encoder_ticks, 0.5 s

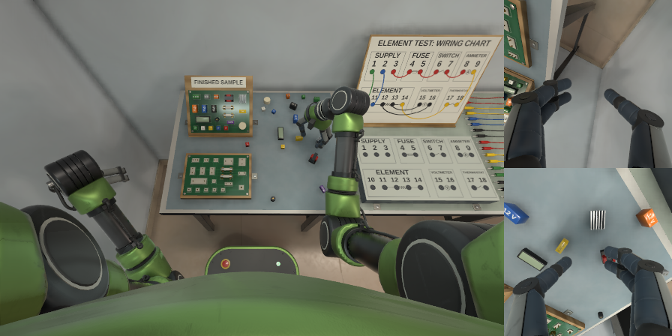R joints 5 10 107 29 -94 133, 539 -212 31, -4 -5 -100, -64 -77 7, 47, tips 0 -33 146, 12 32 147, -12 32 147. L joints 34 -13 141 -25 -100 -105, 355 419 90, 42 -3 -91, -33 93 -18, 48, tips 0 33 145, 12 -32 147, -12 -32 147. Torso joints 558. Base. Head 0 65. Camera 93 0 741, 42 0 -91, 0 -100 0
2100,2160,3270,2376,982,3563,47,0,-33,146,12,32,147,-12,32,147,2437,1899,3651,1765,913,852,48,0,33,145,12,-32,147,-12,-32,147,558,0,0,2048,2047,2788

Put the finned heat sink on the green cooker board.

2174,2189,3194,2397,1022,3520,48,0,-33,146,12,32,147,-12,32,147,2437,1899,3651,1765,913,852,48,0,33,145,12,-32,147,-12,-32,147,558,0,0,2048,2047,2788
